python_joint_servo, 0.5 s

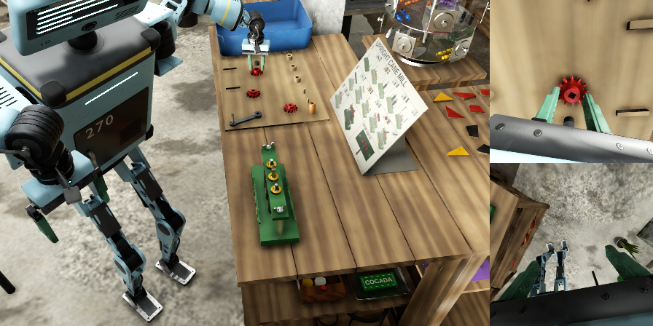R joints 0 136 33 110 132 -81 38, 408 -303 389, 0 0 -100, 0 -100 0, 110. L joints 111 127 -118 81 -87 63 -109, 37 758 39, 1 1 -100, -89 -46 -1, 40. Torso joints 462. Base. Camera 981 -477 1012, -46 54 -71, 79 61 -4
right.servo_j([0.000, 2.369, 0.572, 1.920, 2.303, -1.410, 0.657])
right.gripper.move(0.110)
left.servo_j([1.934, 2.210, -2.056, 1.412, -1.510, 1.094, -1.898])
left.gripper.move(0.040)
torso.move(0.462)
base.move(0.000, 0.000, 0.000)

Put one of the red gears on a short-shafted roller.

left.servo_j([1.946, 2.197, -2.087, 1.394, -1.502, 1.081, -1.903])
